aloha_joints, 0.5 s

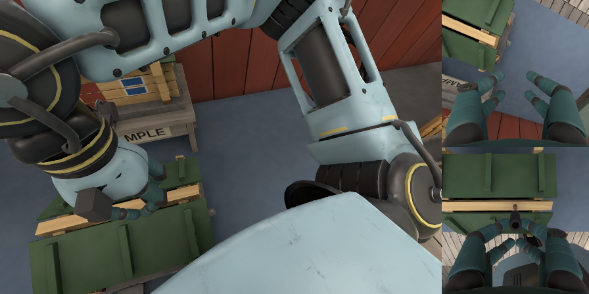R joints 120 18 -82 119 -56 90 33, 255 12 1072, -1 1 -100, -34 -94 -1, 14, tips 19 -14 131, 19 15 131, -19 8 128, -19 -8 128. L joints 133 58 -107 105 -63 104 139, 419 258 1110, 0 -1 -100, -3 100 -1, 33, tips 19 25 131, 19 -24 131, -19 -25 131, -19 24 131. Torso joints 648. Base. Camera 112 -40 1338, 47 -33 -81, -57 -82 0
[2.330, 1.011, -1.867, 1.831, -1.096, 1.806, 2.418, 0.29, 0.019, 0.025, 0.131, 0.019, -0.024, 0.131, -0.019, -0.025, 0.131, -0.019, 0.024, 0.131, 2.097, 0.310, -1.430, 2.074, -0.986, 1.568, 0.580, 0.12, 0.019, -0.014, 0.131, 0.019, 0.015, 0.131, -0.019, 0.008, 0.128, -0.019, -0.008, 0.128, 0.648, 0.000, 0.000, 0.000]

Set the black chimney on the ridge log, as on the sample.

[2.330, 1.012, -1.867, 1.832, -1.096, 1.807, 2.418, 0.29, 0.019, 0.024, 0.131, 0.019, -0.024, 0.131, -0.019, -0.025, 0.131, -0.019, 0.024, 0.131, 2.027, 0.356, -1.466, 2.075, -1.007, 1.541, 0.532, 0.00, 0.019, -0.009, 0.129, 0.019, 0.008, 0.128, -0.019, 0.008, 0.128, -0.019, -0.008, 0.128, 0.648, 0.000, 0.000, 0.000]
